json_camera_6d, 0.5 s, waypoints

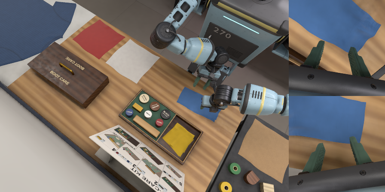R 318 -58 1033, -27 68 68, -96 -25 -12, 52. L 339 64 967, 1 32 95, 99 14 -6, 50. Base. Camera 969, 6 -42 -91
{"right": {"position": [0.318, -0.058, 1.033], "rotation": [-0.086, 0.684, -0.724, -0.960, -0.252, -0.124], "gripper": 0.052}, "left": {"position": [0.339, 0.064, 0.967], "rotation": [0.147, -0.937, 0.318, 0.989, 0.135, -0.060], "gripper": 0.050}, "base": [0.000, 0.000, 0.000]}

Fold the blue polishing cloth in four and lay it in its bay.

{"right": {"position": [0.343, -0.021, 1.032], "rotation": [-0.385, 0.548, -0.743, -0.884, -0.451, 0.126], "gripper": 0.052}, "left": {"position": [0.302, 0.064, 0.990], "rotation": [0.452, -0.866, 0.214, 0.891, 0.427, -0.153], "gripper": 0.054}, "base": [0.000, 0.000, 0.000]}
